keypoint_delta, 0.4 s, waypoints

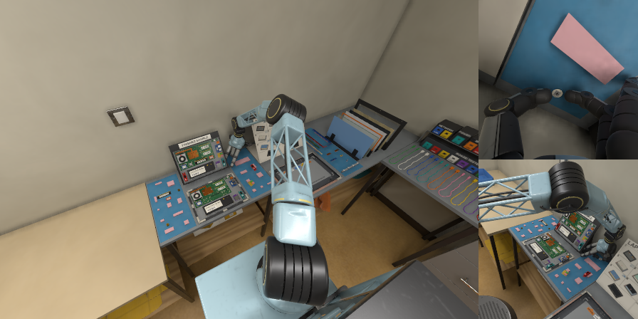R -21 929 937, -9 100 2, -47 -3 -88, 21, tips 0 -23 158, 30 121 160, 0 21 160, -30 124 157. Base. Camera 936, 0 72 69, 100 0 0

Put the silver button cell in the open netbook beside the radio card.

R500499500496500492505501509t500505500i500504497m500495500r500500500 B500500500
